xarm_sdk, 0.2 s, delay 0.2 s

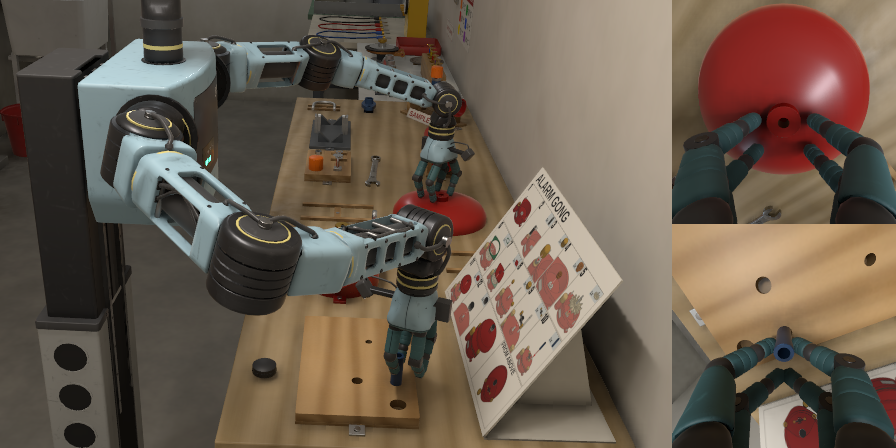R 456 -229 59, 0 0 -100, 37 93 0, 11, tips 18 -13 130, 19 14 131, -19 5 130, -19 -6 130. L 563 482 58, 0 0 -100, -70 -71 0, 45, tips 19 30 131, 19 -30 131, -19 -30 131, -19 30 131. Base. Camera 340 -1209 733, 0 91 -41, 100 2 4
right.set_servo_cartesian([455.7, -228.5, 58.7, -179.8, 0.0, 158.1])
right.set_gripper_position(82)
right.move_thumb(18.5, -13.4, 130.2)
right.move_index(18.6, 13.6, 130.5)
right.move_middle(-18.6, 4.9, 130.1)
right.move_ring(-18.6, -5.6, 130.0)
left.set_servo_cartesian([563.3, 482.5, 58.2, -179.9, -0.1, -44.5])
left.set_gripper_position(341)
left.move_thumb(18.5, 30.5, 130.9)
left.move_index(18.6, -30.5, 131.3)
left.move_middle(-18.6, -29.8, 131.2)
left.move_ring(-18.6, 29.7, 131.3)
base.move(0.0, 0.0, 0.0)

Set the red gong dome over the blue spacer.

right.set_servo_cartesian([455.6, -225.6, 85.2, -179.8, 0.0, 158.1])
right.set_gripper_position(0)
right.move_thumb(18.5, -0.5, 124.8)
right.move_index(18.6, -8.0, 119.7)
right.move_middle(-18.6, -14.3, 118.7)
right.move_ring(-18.6, 13.5, 118.6)
left.set_servo_cartesian([563.3, 482.6, 58.2, -179.9, 0.0, -44.5])
left.move_thumb(18.5, 30.3, 130.9)
left.move_index(18.6, -30.3, 131.2)
left.move_middle(-18.6, -29.5, 131.0)
left.move_ring(-18.6, 29.6, 131.1)
